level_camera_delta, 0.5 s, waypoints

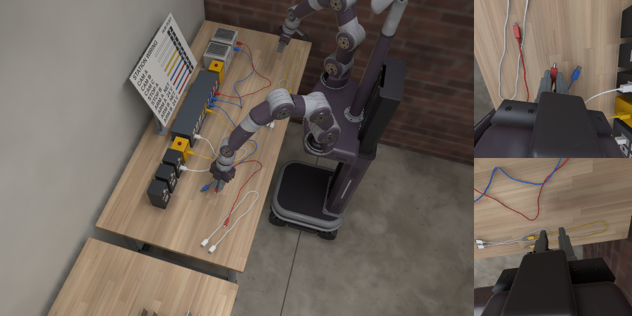R 221 1367 1496, -21 98 7, 29 -1 96, 24. L -76 1463 761, -20 94 -29, -82 0 57, 12. Base. Camera 1551, 0 85 53, 100 0 0

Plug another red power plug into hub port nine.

R500500500500500500500 L511496699501548499488
